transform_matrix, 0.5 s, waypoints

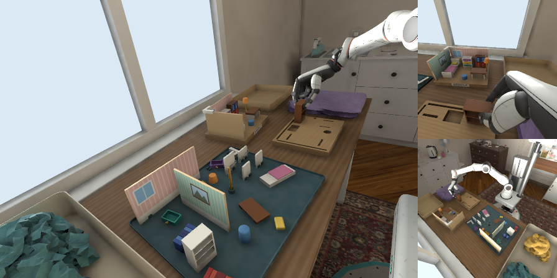R 563 -454 91, 5 53 -85, 99 -14 -3, 3, tips 23 50 176, 22 86 177, 9 64 89, -14 61 80, -31 59 72. Base. Camera 267 529 486, 60 -65 -47, -78 -61 -14
matrix: 0.138 0.989 0.049 0.563 0.836 -0.143 0.530 -0.454 0.532 -0.033 -0.846 0.091; gripper: 0.003; thumb: 0.023 0.050 0.176; index: 0.022 0.086 0.177; middle: 0.009 0.064 0.089; ring: -0.014 0.061 0.080; little: -0.031 0.059 0.072
base: 0.000 0.000 0.000

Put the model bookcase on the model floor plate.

matrix: 0.140 0.989 0.046 0.563 0.846 -0.144 0.513 -0.452 0.514 -0.033 -0.857 0.087; gripper: 0.000; thumb: 0.025 0.066 0.170; index: 0.024 0.070 0.172; ring: -0.015 0.062 0.079; little: -0.030 0.059 0.072
